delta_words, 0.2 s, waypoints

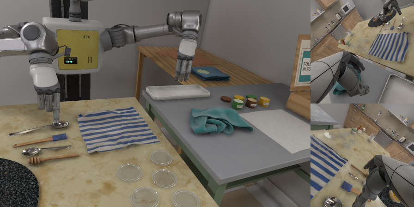R -275 380 643, 0 100 0, 49 0 -87, 74, tips 9 -10 133, 16 113 134, 7 47 81, -11 43 71. L 140 305 931, 1 100 8, 11 -8 99, 48, tips 13 -19 134, 25 -82 135, 7 -83 135, -11 -83 132. Base. Camera 1245, 6 44 90, 99 -13 0

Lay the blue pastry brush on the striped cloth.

R left 2 down 7 close 10t501507501i500491501m500500500r500500501 L right 0 tipaway 0 open 1t500500500i500500500m500500500r500500500
